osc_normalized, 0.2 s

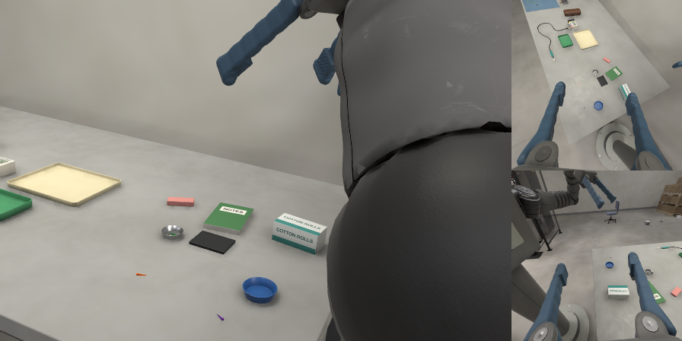R 424 -44 282, -18 94 -28, 97 22 11, 124. L 416 294 353, 67 -22 -71, -32 -95 -2, 124. Camera 98 759 436, 55 -76 -35, -79 -61 9

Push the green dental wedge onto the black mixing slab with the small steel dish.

[0.000, 0.000, 0.000, 0.000, 0.000, 0.000, -1.00, 0.000, 0.000, 0.000, 0.000, 0.000, 0.000, -0.82]
